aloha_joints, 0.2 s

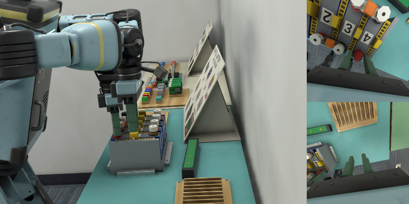R joints 124 70 -110 124 93 -85 -121, 375 -330 208, 0 -2 -100, -10 -99 2, 24. L joints 106 -4 -103 102 -92 77 -67, 310 -94 124, 0 1 -100, 13 -99 -1, 36. Torso joints 484. Base. Camera 440 -1474 572, -1 97 -26, 100 -1 -9
[1.850, -0.067, -1.799, 1.772, -1.607, 1.350, -1.171, 0.33, 2.171, 1.217, -1.919, 2.172, 1.632, -1.490, -2.106, 0.22, 0.484, 0.000, 0.000, 0.000]

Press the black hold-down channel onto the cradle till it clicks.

[1.887, -0.046, -1.759, 1.799, -1.567, 1.380, -1.172, 0.33, 2.170, 1.216, -1.919, 2.172, 1.631, -1.490, -2.105, 0.22, 0.484, 0.000, 0.000, 0.000]
